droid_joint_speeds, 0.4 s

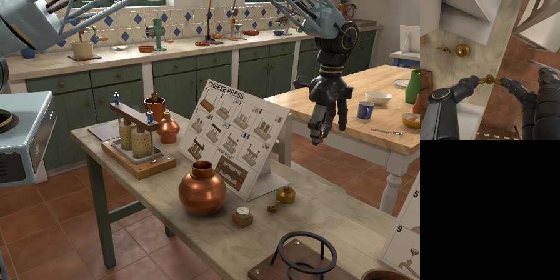R joints 6 57 18 67 -18 58 -22, 908 56 190, 1 0 -100, 81 58 1, 43, tips 0 -35 176, 30 107 171, 0 31 178, -30 100 174. Torso joints 584. Camera 336 -713 580, 26 87 -42, 96 -28 0

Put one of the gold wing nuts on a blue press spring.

[-0.01, -0.28, 0.03, 0.05, 0.07, 0.23, 0.01, 0.82, 0.000, 0.000, 0.000, 0.000, 0.007, -0.006, 0.000, 0.000, 0.000, 0.000, -0.003, 0.001, 0.000]
